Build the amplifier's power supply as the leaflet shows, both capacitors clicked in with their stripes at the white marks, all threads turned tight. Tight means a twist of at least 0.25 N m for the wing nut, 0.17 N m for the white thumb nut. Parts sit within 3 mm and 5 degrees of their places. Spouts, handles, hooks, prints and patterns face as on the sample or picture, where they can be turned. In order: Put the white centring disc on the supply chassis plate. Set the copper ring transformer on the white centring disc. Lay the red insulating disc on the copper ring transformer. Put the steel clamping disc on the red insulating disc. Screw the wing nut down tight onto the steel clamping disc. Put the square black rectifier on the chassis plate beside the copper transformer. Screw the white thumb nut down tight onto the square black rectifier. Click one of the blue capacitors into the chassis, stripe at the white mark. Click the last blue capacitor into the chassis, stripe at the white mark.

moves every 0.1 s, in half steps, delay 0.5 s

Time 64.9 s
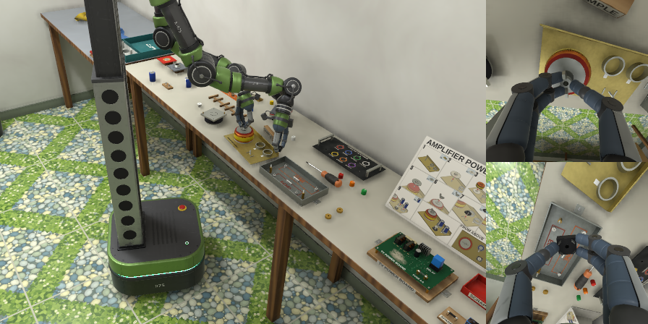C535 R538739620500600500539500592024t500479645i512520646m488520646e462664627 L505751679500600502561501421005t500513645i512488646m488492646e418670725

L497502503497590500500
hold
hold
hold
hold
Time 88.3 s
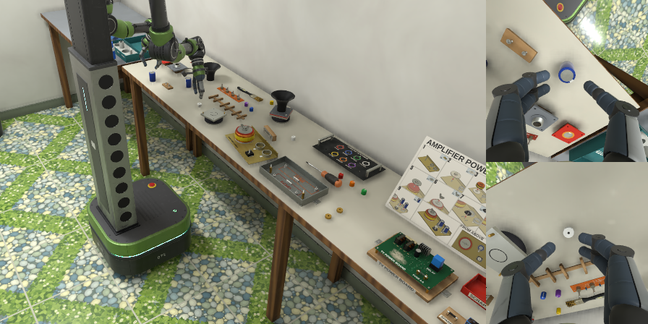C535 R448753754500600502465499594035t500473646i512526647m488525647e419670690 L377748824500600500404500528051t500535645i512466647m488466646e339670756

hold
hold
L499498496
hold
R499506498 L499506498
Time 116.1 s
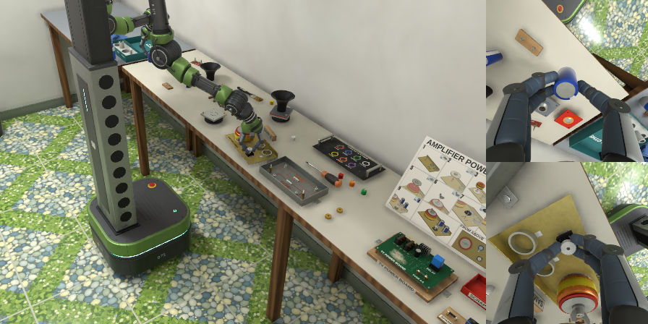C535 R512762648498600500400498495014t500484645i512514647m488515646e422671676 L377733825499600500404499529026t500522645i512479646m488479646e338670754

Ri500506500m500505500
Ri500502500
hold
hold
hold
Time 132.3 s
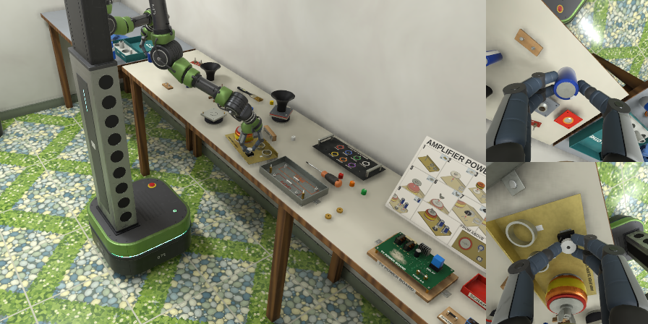C535 R512762649499600501404499473011t500485644i512514646m488512646e423671675 L377733825500600500404500529026t500522645i512479646m488479646e338670754

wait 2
Rt500523489i500481492m500481492
Rt500516493i500486495m500486495
Rt500506498i500495499m500495499
Rt500499500i500501500m500500499
Rt500498500i500502500m500501500
R499498498t500497499i500503499m500502499
Rt500497500i500504500m500503500
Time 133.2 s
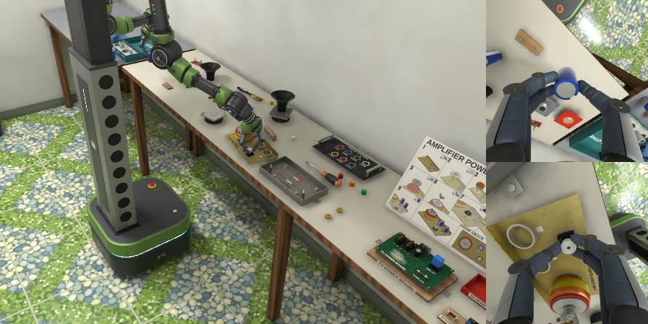C535 R512762648500600500403500476012t500485644i512514646m488513646e423671675 L377733825500600500404500529026t500522645i512479646m488479646e338670754

Rt500493501i500508500m500509500
Rt500495501m500509499
Rt500496501i500504500m500506500
Rm500502500
Rm500499500
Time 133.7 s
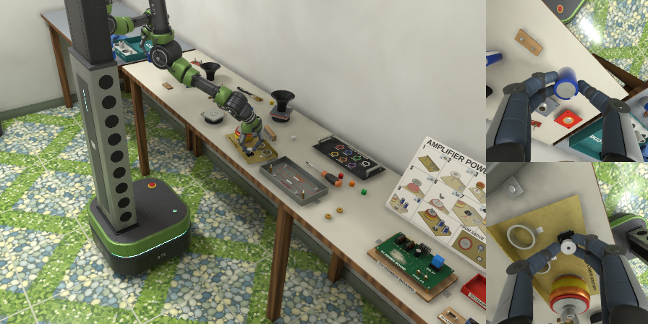C535 R512762648500600500403500476018t500482644i512516646m488516647e423671675 L377733825500600500404500529026t500522645i512479646m488479646e338670754

Rt500499500m500499500
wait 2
R497500500500464500500
R497500500500428500500
R499498498500396500500
R498498501502392499500t500504500i500497500m500496500
R500496500502418499500i500496500
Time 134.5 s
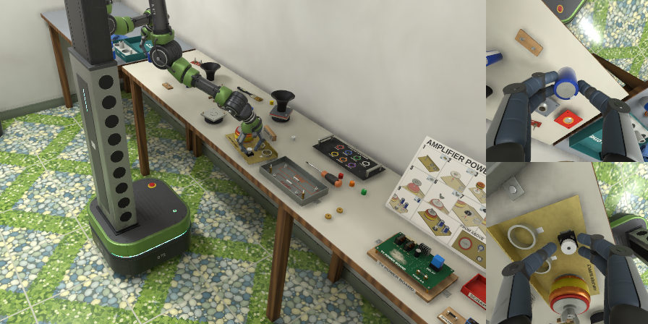C535 R512762648500600500403500476032t500475645i512524646m488524646e423671675 L377733825500600500404500529026t500522645i512479646m488479646e338670754

Rt500504500m500496500
Rt500504500i500496500m500496500
Rt500504500i500496500m500496500
Rt500504500i500496500m500496500
Rt500504500i500496500m500496500
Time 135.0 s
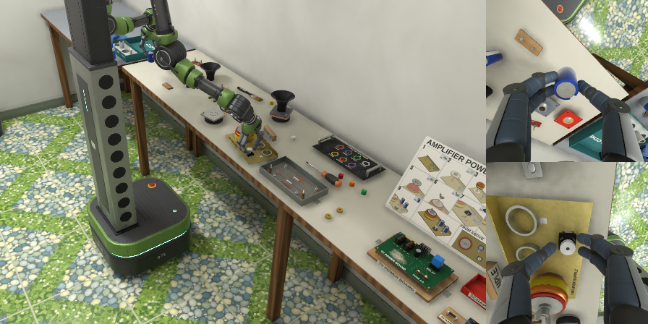C535 R511762648499600499423499437031t500476645i512523646m488523646e428670672 L377733825500600500404500529026t500522645i512479646m488479646e338670754

Rt500499500i500496500m500498500
Rt500499500i500496500m500501500
Ri500496500
Rt500511496i500493497m500491497
Rt500520491i500487494m500484494
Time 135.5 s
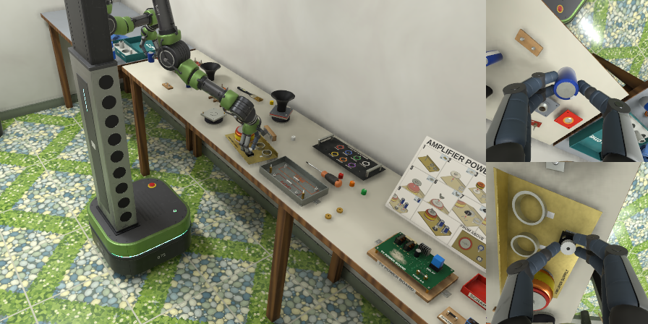C535 R512762648500600500437500422019t500482645i512517646m488518646e431669670 L377733825500600500404500529026t500522645i512479646m488479646e338670754

R498500501502504499500t500514494i500491496m500489496
R498498501500526500500t500515494i500490496m500488496
R497498500500550500500t500517493i500488495m500486495
R497498500500560500500t500519492i500486494m500484494
R497498500502556499500t500519491i500486494m500483493
R497498500502546499500t500522490i500485493m500480492
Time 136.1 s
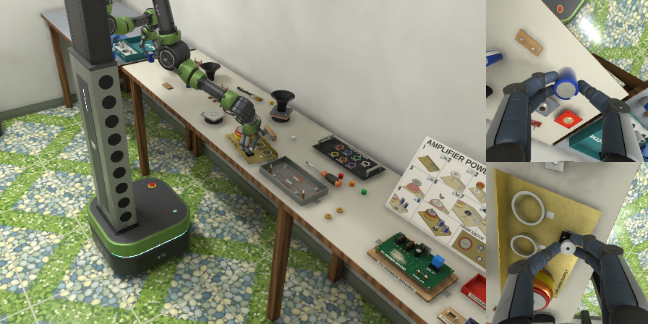C535 R512762648500600500437500422014t500484645i512513646m488516646e431669670 L377733825500600500404499529026t500522645i512479646m488479646e338670754

R497498500500538500500t500524487i500483492m500478490
R497498503500530500500t500525487m500477490
R497498503499522498500m500476489
R497498503499516498500
hold
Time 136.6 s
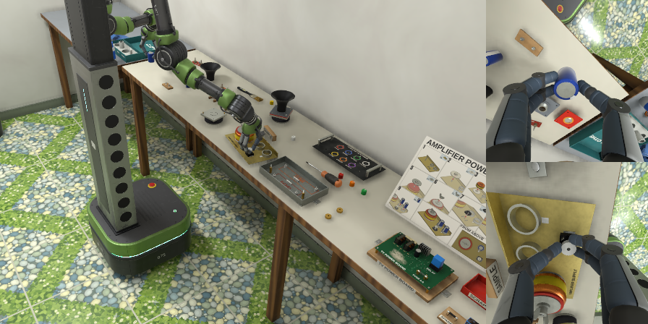C535 R512762648499600500418500442012t500485644i512511645m488516646e428670673 L377733825499600500404499529026t500522645i512479646m488479646e338670754

R495498504
Ri500487494m500474488
hold
hold
R495498504502510499500
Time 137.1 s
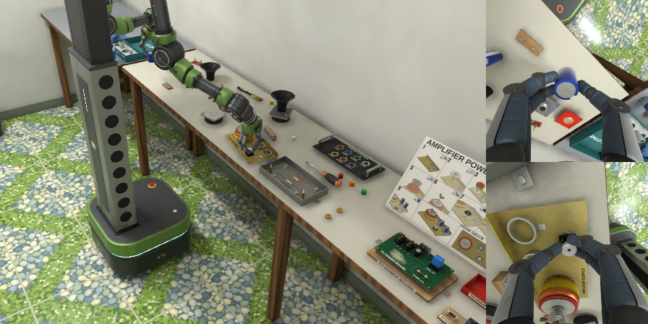C535 R512762648500600500409500460010t500486644i512509645m488517646e425670674 L377733825499600500404499529026t500522645i512479646m488479646e338670754

R495498504502520499500
R495498504502526499500
R497498505500524500500i500489495
R497498505500518500500
hold
Rt500523488i500491495m500472487
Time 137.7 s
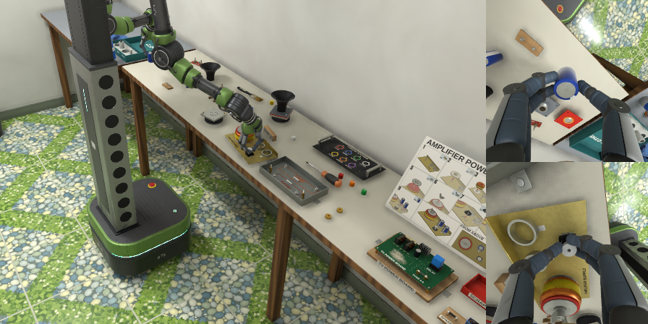C535 R512762647500600500407500462010t500486644i512508644m488517646e425670674 L377733825499600500404499529026t500522645i512479646m488479646e338670754

hold
hold
Rt500518492i500493497m500478491
R495496507t500506498i500498499m500492498
Rt500499500i500501500m500501500
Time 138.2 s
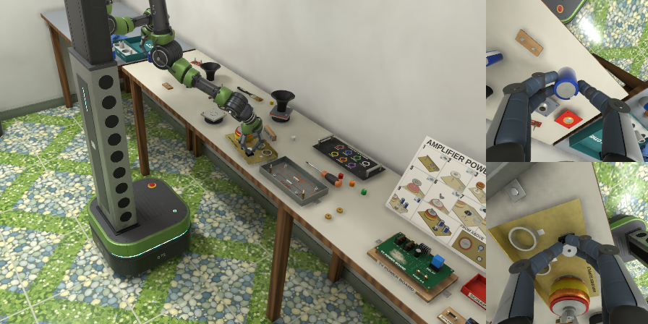C535 R512762647500600500403500475009t500487644i512506644m488518647e423671675 L377733825500600500404499529026t500522645i512479646m488479646e338670754

Rt500498500i500502500m500502500
Rt500497500i500503500m500503500
Rt500497500i500503500m500503500
Rt500491501i500515501m500507500
Ri500518501m500504500 Lm500513495
Ri500519501
R497498500500500500500i500508501
R499496498i500500501m500499500
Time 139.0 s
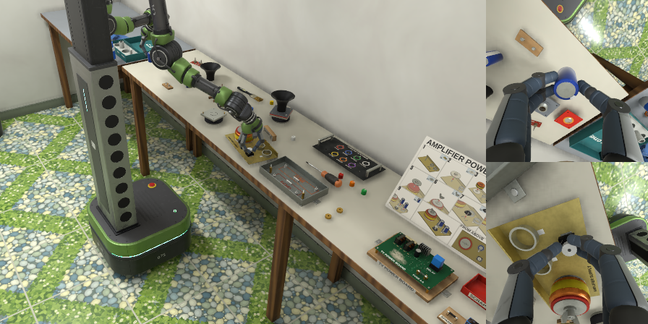C535 R512762647500600500403500476015t500484644i512509645m488521647e423671675 L377733825499600500404499529026t500522645i512479646m488479646e338670754

R500480497t500499501
R499458498i500497500
R497424505t500499500
R490398516500496500500t500496500i500503500m500504500
R478400554500488500500t500491500i500509500m500509500
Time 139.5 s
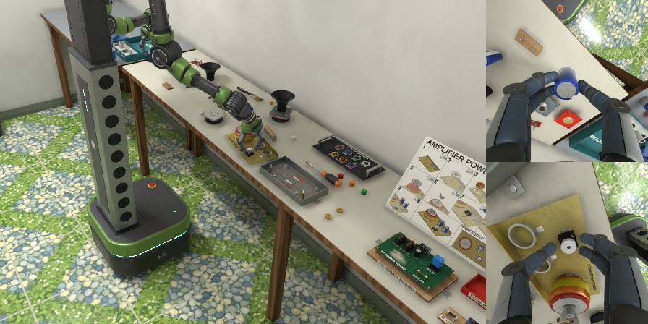C535 R512762648500600500403500476035t500475645i512528646m488526647e423671676 L377733825500600500404500529026t500522645i512479646m488479646e338670754

R464420592500480500500i500508500
R450454628500472500500
R445480646501468502500
R443496653501464502500
R441502655503464500500
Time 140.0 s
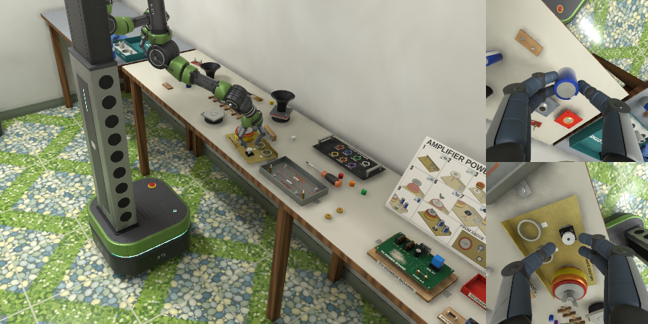C535 R512753649500600500403500476036t500473646i512526647m488526647e419671677 L377733825499600500404499529026t500522645i512479646m488479646e338670754

R441504655502464499500
R441504655502464499500
R442504656502464499500
R440504656503464500500
R438504657503464500500
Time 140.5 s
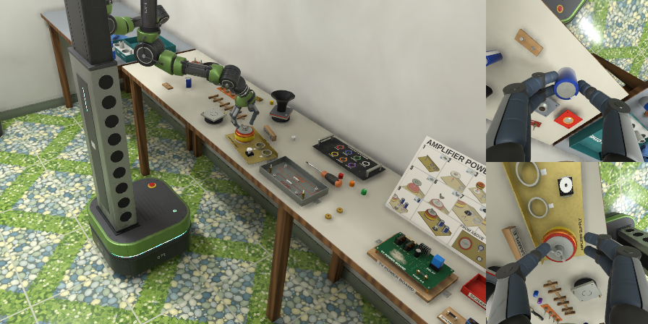C535 R503743672500600499409499459052t500465646i512534647m488534647e404670681 L377733825500600500404499529026t500522645i512479646m488479646e338670754

R434504656503464500500
R433504654503464500500
R429504652503464500500
R424504651501462502500
R422502651501462502500
